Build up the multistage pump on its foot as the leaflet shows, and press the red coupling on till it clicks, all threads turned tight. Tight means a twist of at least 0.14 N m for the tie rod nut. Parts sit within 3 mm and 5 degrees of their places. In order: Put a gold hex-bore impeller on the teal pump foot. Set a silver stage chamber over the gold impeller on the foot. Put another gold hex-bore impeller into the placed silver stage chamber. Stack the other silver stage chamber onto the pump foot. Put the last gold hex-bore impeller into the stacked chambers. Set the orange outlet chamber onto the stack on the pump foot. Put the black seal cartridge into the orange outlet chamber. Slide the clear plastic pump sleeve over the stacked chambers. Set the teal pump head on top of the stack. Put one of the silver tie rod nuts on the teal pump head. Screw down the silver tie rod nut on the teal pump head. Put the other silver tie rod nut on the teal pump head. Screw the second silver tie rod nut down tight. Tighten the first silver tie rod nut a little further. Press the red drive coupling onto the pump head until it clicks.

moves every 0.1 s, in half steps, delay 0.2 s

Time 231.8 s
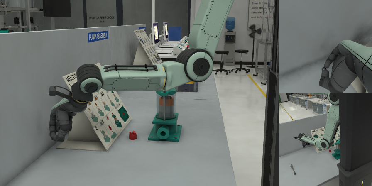C512 R431594525476596487451500587000t522541628i525567630m508553582r487550572e544537534

R553426503501474498500t501504499m500501497r500501497
R546436503498476499500i500496498m500501497r500501497
R535452501498482499500t500505498i500495498
R519474500500490500500r500501498
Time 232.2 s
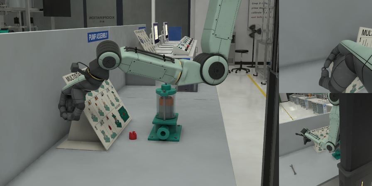C512 R444576526479596482435500576000t523541629i525567631m508554578r487551569e559541540

Rm500500499
Ri501496498
Rt500503499i500497499m500500501r500499502
Rm500499503r500498503
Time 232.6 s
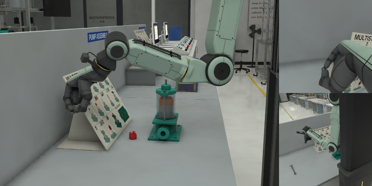C512 R446573526480596481431500573000t522541629i525567631m508554576r487552567e562541540

Rm500499504r500498504
Rm500499504 B497500500
B489500500
B479500500
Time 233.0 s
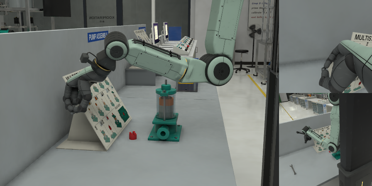C512 R446573526480596481431500573000t522541629i524567631m508553580r487550571e562541540

B469500500
B460500499
B452500499
B447500499
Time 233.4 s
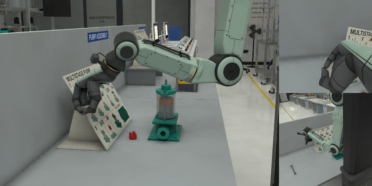C512 R456573524480596481431500573000t522541629i524567631m508553581r487550572e570541539

B444500500
B443500499
B443500499
B445500499
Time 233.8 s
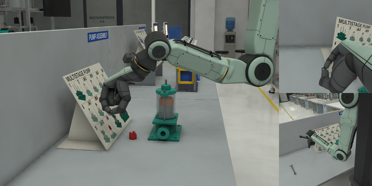C512 R483573520480596481432500573000t522541629i524567631m508553581r487550572e599541534

B450500500
B456500500
B464500500
B474500499
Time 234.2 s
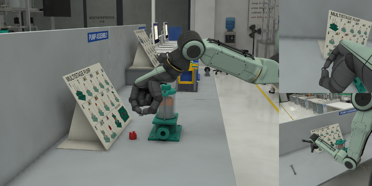C512 R506573516480596481432500573000t522541629i524567631m508553581r487550572e621541530

B484500499
hold
hold
R497502505 B500500500
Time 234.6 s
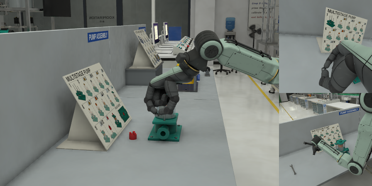C512 R513573515479596481432500573000t522541629i524567631m508553581r487550572e628541529

R502494525500494500500
R510482547500488500500
R513476571500484500500
R513474590500482500500
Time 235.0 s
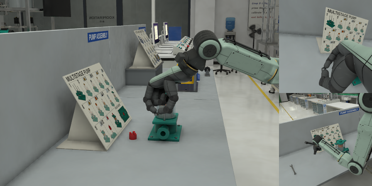C512 R514571520481596481429500570000t522541629i524567631m508553581r487550572e630541530

R510472598500480500500t501503499i501497498
R512472599500478500500t501504499i501496498m500500499
R515470598500478500500t501504498i501496497m500501498r500501499
R515468598502478501500t501505498m500501497r500501498
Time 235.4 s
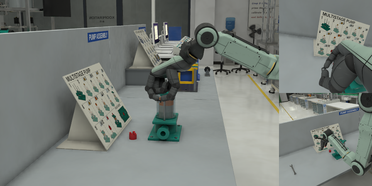C512 R516565541484596477418500558000t523541629i525567631m508553581r487550572e633542533

R515470598503480499500i501495497m500501497r500501497
R512472599501480498500m500500497
R512472599500478500500m500500498r500501498
R512470599500478500500
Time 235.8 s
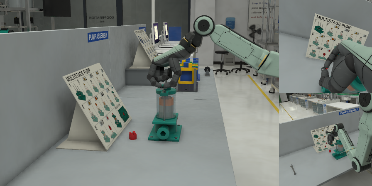C512 R520559560487596476411500545000t523541629i525567631m508554578r487551569e630541536

R515470598501478498500
R515470598501478498500
R512472599501478498500
R511478600501478498500
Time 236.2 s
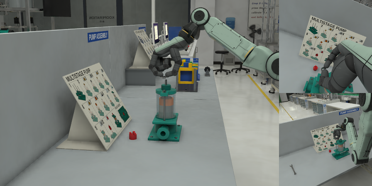C512 R523553581492596474404500529000t523541629i525567631m508554576r487552568e621539546

R513488601500478500500
R513502597500476500500
R512530577501478498500
R508554553501484498500
